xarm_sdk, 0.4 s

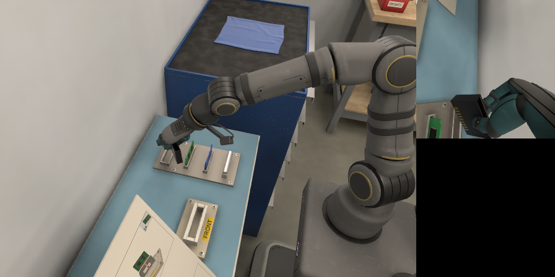R 543 26 104, 24 -37 -90, 76 65 -6, 10, tips 13 25 104, 17 47 106, 4 48 105. Camera 324 492 662, 18 -67 -72, -95 -31 4
arm.set_servo_cartesian([543.1, 26.4, 104.3, -175.9, 25.9, 132.2])
arm.set_gripper_position(101)
arm.move_thumb(12.6, 25.5, 104.0)
arm.move_index(17.0, 47.5, 105.6)
arm.move_middle(4.3, 48.0, 105.1)

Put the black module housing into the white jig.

arm.set_servo_cartesian([514.8, 59.6, 110.3, -174.2, 24.0, 165.8])
arm.set_gripper_position(0)
arm.move_thumb(14.9, 44.7, 97.5)
arm.move_index(16.8, 34.9, 99.6)
arm.move_middle(3.5, 41.8, 102.3)
